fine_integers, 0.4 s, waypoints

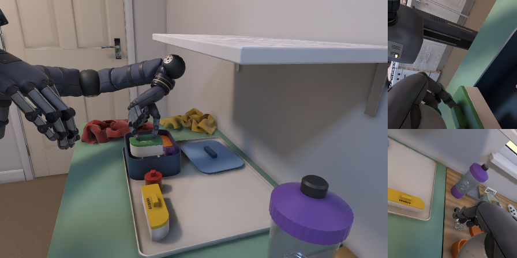R 373 7 255, 0 0 -100, 100 0 0, 96, tips 15 -12 123, 21 106 124, 4 106 125, -13 107 122, -28 104 102. L 464 322 128, 18 -46 -87, 93 37 0, 19, tips 15 -22 124, 16 -67 125, 7 -45 63, -10 -43 56, -22 -41 51. Camera 634 -342 412, -4 93 -36, 100 6 3
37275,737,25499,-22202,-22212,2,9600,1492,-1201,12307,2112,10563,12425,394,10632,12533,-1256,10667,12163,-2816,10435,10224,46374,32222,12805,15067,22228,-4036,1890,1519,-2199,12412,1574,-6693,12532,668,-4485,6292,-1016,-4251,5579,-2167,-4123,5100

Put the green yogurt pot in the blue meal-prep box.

37273,726,25513,-22200,-22209,2,9600,1492,-1200,12307,2112,10562,12425,393,10631,12533,-1256,10666,12164,-2816,10434,10224,46091,31600,10375,14964,22281,-3998,381,1530,-3596,12112,1731,-5407,12176,670,-4409,6348,-1044,-4243,5583,-2121,-4121,5099
